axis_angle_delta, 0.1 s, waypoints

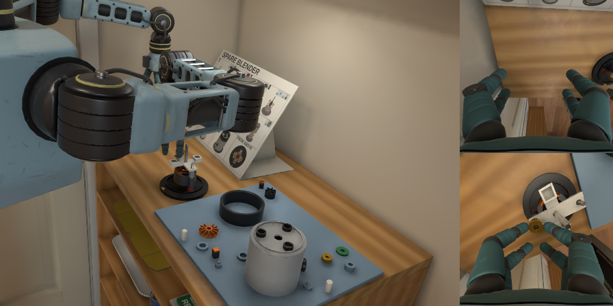R 467 38 98, 0 0 -100, -71 -71 0, 21, tips 18 -19 131, 19 18 131, -19 13 129, -19 -13 128. L 584 234 160, 0 -1 -100, -31 -95 1, 91, tips 18 53 131, 19 -54 131, -19 -53 131, -19 53 131. Base. Camera -208 -672 577, 71 55 -44, 65 -75 10

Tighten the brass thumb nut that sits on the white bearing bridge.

right position: 0.0 0.1 0.0; rotation: -0.39 -0.28 -0.88 0.2; gripper: 2.0; thumb: 0.0 0.1 0.0; index: 0.0 0.0 0.0; middle: 0.0 0.0 0.0; ring: 0.0 0.0 0.0
left position: 0.0 0.0 0.0; rotation: 0.48 -0.18 -0.86 0.9; gripper: 9.1; index: 0.0 0.0 0.0; middle: 0.0 0.0 0.0; ring: 0.0 0.0 0.0
base: 0.0 0.0 0.1
